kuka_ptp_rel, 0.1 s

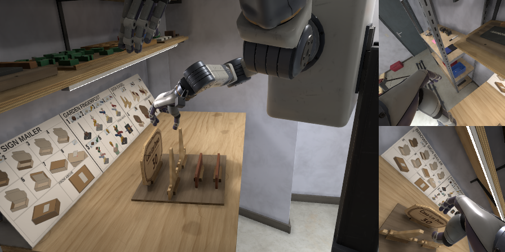R joints 63 8 -85 111 14 -105 68, 483 59 1156, 24 -23 -94, 95 26 18, 54, tips 15 13 124, 24 82 125, 6 81 125, -10 40 66, -22 39 60. L joints 9 137 31 134 -57 102 -23, 313 310 1456, 29 -6 -96, 21 -97 12, 96, tips 15 12 123, 21 -106 124, 4 -106 125, -13 -107 122, -28 -104 102. Torso joints 930. Base. Camera -92 738 1488, 54 -76 -36, -83 -56 -5

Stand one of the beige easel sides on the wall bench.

R: PTP_REL {A1 -1.51, A2 -1.10, A3 -0.50, A4 -1.62, A5 -1.36, A6 -0.85, A7 -4.23}
R: GRIP(54.2)
